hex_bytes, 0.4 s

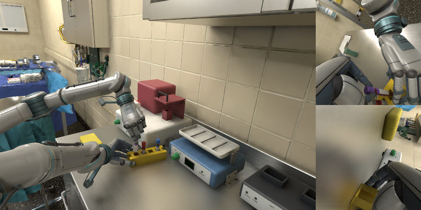R -91 455 634, 79 50 35, -44 7 89, 45, tips 15 15 122, 21 76 123, 4 75 123, -13 73 119, -28 70 108. L -68 371 641, 29 95 9, -29 0 96, 0, tips 15 -38 121, 16 -62 122, 7 -32 76, -8 -28 68, -16 -30 59. Camera 479, 1 34 94, 100 -4 0

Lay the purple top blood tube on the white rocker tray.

80080080080080080077D7FF7158287FE8AC80C80687B8167FE83E8018008338005837BC4C27916AD77BFFF8008008008008008008047FC7E38027FC7E97FC7F97F2
